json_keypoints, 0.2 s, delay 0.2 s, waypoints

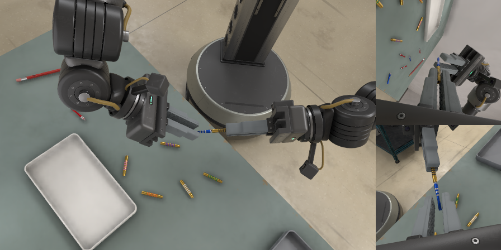R 648 -326 134, 6 84 -54, 99 2 15, 13. L 645 -249 141, 6 -97 -25, 22 -23 95, 6. Camera 875 -381 636, -42 9 -90, -4 99 11
{"right": {"points": [640.3, -426.7, 199.2, 631.7, -326.7, 131.4, 664.1, -326.0, 136.3]}, "left": {"points": [637.9, -133.3, 170.8, 647.8, -252.3, 153.0, 642.0, -246.4, 128.8]}}

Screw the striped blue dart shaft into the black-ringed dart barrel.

{"right": {"points": [640.2, -426.2, 193.6, 632.0, -326.2, 125.8, 663.9, -325.5, 130.6]}, "left": {"points": [638.1, -133.2, 170.1, 647.3, -251.6, 149.8, 642.9, -247.0, 130.9]}}
